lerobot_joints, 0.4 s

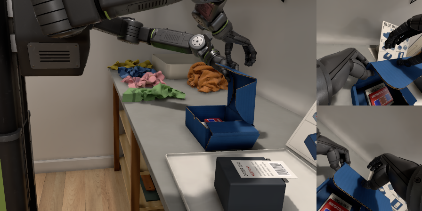R joints 106 13 -110 93 56 -67 91, 592 30 232, 17 1 -98, 98 2 17, 38, tips 13 18 103, 18 68 105, 3 68 105, -10 68 102, -23 70 92. L joints 69 45 -80 86 110 -29 35, 597 76 172, -17 -83 -53, -98 13 12, 1, tips 10 -30 104, 14 -43 104, 4 -44 103, -10 -45 102, -23 -43 92. Torso joints 726. Base. Camera 120 -913 390, 21 94 -28, 98 -21 3
{"right_j1.pos": 106.3, "right_j2.pos": 12.8, "right_j3.pos": -109.5, "right_j4.pos": 92.8, "right_j5.pos": 56.1, "right_j6.pos": -67.2, "right_j7.pos": 91.2, "right_grip.pos": 47, "right_thumb_x.pos": 12.9, "right_thumb_y.pos": 17.6, "right_thumb_z.pos": 103.1, "right_index_x.pos": 17.6, "right_index_y.pos": 67.8, "right_index_z.pos": 105.5, "right_middle_x.pos": 3.3, "right_middle_y.pos": 68.0, "right_middle_z.pos": 105.1, "right_ring_x.pos": -10.3, "right_ring_y.pos": 68.2, "right_ring_z.pos": 102.2, "right_little_x.pos": -23.2, "right_little_y.pos": 69.7, "right_little_z.pos": 91.6, "left_j1.pos": 68.6, "left_j2.pos": 45.1, "left_j3.pos": -79.6, "left_j4.pos": 86.1, "left_j5.pos": 109.5, "left_j6.pos": -29.0, "left_j7.pos": 35.2, "left_grip.pos": 1, "left_thumb_x.pos": 9.8, "left_thumb_y.pos": -29.8, "left_thumb_z.pos": 104.4, "left_index_x.pos": 14.4, "left_index_y.pos": -42.7, "left_index_z.pos": 104.1, "left_middle_x.pos": 3.5, "left_middle_y.pos": -44.1, "left_middle_z.pos": 103.3, "left_ring_x.pos": -10.3, "left_ring_y.pos": -45.1, "left_ring_z.pos": 102.1, "left_little_x.pos": -23.4, "left_little_y.pos": -43.0, "left_little_z.pos": 91.6, "t1.pos": 725.5, "forward.pos": 0.0, "left.pos": 0.0, "turn_left.pos": 0.0}

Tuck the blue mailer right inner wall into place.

{"right_j1.pos": 105.8, "right_j2.pos": 12.6, "right_j3.pos": -109.9, "right_j4.pos": 92.6, "right_j5.pos": 55.6, "right_j6.pos": -67.0, "right_j7.pos": 91.4, "right_grip.pos": 69, "right_thumb_x.pos": 11.9, "right_thumb_y.pos": -0.5, "right_thumb_z.pos": 104.5, "right_index_x.pos": 17.6, "right_index_y.pos": 67.9, "right_index_z.pos": 105.5, "right_middle_x.pos": 3.3, "right_middle_y.pos": 68.1, "right_middle_z.pos": 105.1, "right_ring_x.pos": -10.4, "right_ring_y.pos": 68.0, "right_ring_z.pos": 102.2, "right_little_x.pos": -23.3, "right_little_y.pos": 69.4, "right_little_z.pos": 92.0, "left_j1.pos": 68.5, "left_j2.pos": 44.8, "left_j3.pos": -79.5, "left_j4.pos": 85.5, "left_j5.pos": 109.7, "left_j6.pos": -29.2, "left_j7.pos": 35.0, "left_grip.pos": 0, "left_thumb_x.pos": 13.5, "left_thumb_y.pos": -62.5, "left_thumb_z.pos": 87.2, "left_index_x.pos": 16.3, "left_index_y.pos": -31.3, "left_index_z.pos": 98.8, "left_middle_x.pos": 4.0, "left_middle_y.pos": -36.3, "left_middle_z.pos": 98.9, "left_ring_x.pos": -10.3, "left_ring_y.pos": -42.4, "left_ring_z.pos": 101.0, "left_little_x.pos": -22.8, "left_little_y.pos": -42.8, "left_little_z.pos": 92.2, "t1.pos": 725.0, "forward.pos": 0.0, "left.pos": 0.0, "turn_left.pos": 0.0}
